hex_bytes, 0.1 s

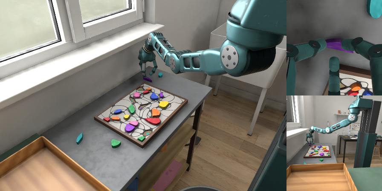R 17 624 1098, 0 100 -1, 63 -1 -78, 29, tips 0 -24 152, 19 11 152, -20 11 152. Base. Camera 1447, 0 58 81, 100 1 0

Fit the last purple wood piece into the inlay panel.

801800825800800800CCF800800800800800800800800800800800800
